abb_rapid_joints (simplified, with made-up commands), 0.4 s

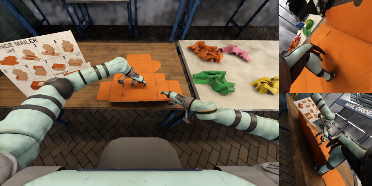R joints 22 73 -49 134 9 -26 64, 391 -153 857, 34 33 -88, 64 61 47, 45, tips 13 0 101, 13 79 102, 5 37 62. L joints 69 32 -65 74 111 -64 -29, 519 5 812, 1 0 -100, 0 100 0, 44, tips 11 -1 101, 13 -78 102, 5 -37 62. Torso joints 228. Base. Head 0 50. Camera 138 0 1337, 52 0 -85, 0 -100 0
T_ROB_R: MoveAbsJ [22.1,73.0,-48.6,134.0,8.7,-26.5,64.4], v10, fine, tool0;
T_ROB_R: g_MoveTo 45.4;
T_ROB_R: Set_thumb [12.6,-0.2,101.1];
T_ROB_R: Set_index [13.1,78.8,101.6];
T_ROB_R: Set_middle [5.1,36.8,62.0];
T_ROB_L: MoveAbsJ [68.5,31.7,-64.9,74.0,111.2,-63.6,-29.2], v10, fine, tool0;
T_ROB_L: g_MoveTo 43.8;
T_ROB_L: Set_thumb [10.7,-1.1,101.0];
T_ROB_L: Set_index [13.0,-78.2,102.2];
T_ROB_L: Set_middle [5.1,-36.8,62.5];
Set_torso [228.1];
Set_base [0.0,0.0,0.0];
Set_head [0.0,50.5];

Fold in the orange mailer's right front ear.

T_ROB_R: MoveAbsJ [36.6,76.7,-58.4,126.7,15.0,-13.9,57.9], v150, fine, tool0;
T_ROB_R: g_MoveTo 45.8;
T_ROB_R: Set_thumb [11.7,-1.1,101.9];
T_ROB_R: Set_middle [5.0,36.2,62.6];
T_ROB_L: MoveAbsJ [67.6,31.0,-64.6,72.5,111.7,-63.3,-31.2], v20, fine, tool0;
T_ROB_L: g_MoveTo 29.0;
T_ROB_L: Set_thumb [9.0,-4.6,100.9];
T_ROB_L: Set_index [13.3,-77.0,102.7];
T_ROB_L: Set_middle [5.2,-36.7,63.2];
Set_base [0.1,0.0,0.0];
